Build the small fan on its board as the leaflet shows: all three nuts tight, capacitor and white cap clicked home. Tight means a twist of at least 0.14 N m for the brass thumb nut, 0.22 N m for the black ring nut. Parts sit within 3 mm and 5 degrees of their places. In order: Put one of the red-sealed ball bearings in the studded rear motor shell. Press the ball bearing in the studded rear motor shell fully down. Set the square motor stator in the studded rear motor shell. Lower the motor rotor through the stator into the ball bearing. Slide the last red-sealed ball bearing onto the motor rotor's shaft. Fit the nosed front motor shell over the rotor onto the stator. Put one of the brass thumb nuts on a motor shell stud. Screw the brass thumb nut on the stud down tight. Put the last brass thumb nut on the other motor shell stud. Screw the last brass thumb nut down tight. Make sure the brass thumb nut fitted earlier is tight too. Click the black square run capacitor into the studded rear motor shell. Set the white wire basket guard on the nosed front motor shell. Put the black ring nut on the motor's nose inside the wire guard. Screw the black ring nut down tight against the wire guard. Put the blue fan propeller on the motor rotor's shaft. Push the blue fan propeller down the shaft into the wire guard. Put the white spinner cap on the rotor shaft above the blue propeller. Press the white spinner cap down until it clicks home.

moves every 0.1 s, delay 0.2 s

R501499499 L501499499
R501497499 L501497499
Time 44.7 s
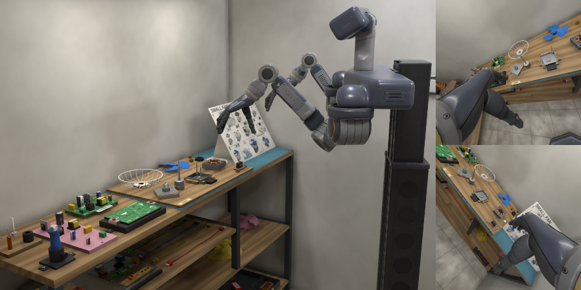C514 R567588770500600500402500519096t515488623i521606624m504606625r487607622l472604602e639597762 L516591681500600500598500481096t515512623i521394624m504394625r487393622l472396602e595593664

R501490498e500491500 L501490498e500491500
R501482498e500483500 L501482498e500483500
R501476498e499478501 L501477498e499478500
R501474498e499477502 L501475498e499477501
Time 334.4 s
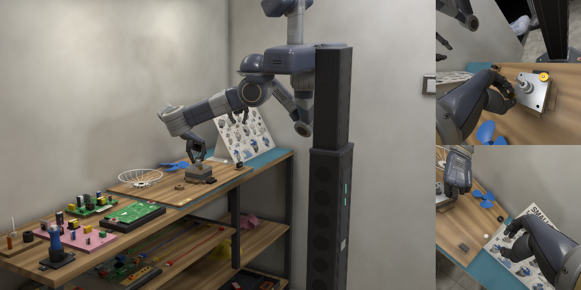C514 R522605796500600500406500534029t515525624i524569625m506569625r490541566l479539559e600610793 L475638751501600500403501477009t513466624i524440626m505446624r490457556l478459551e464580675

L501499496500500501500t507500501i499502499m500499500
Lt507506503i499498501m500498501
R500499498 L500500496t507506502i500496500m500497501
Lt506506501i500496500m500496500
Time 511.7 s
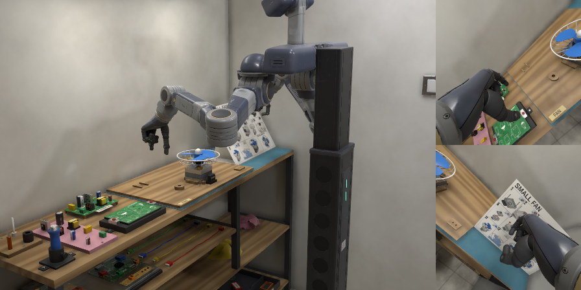C514 R546603811499600499407500536014t517527606i517568608m506544574r490541566l478539560e615611783 L445606676500600500570500429048t515496625i515411626m507456574r490459566l479461559e502569591

hold
hold
hold
hold
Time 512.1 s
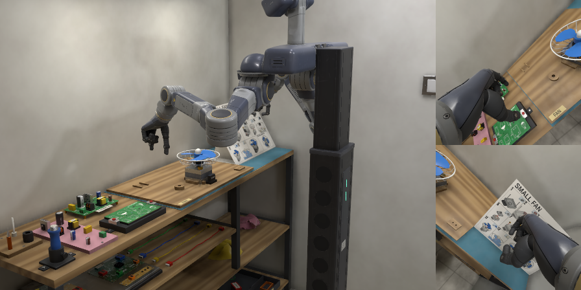C514 R546603811499600499407500536014t517527606i517568608m506544574r490541566l478539560e615611783 L445606676500600500570500429048t515496625i515411626m507456574r490459566l479461559e502569591

done
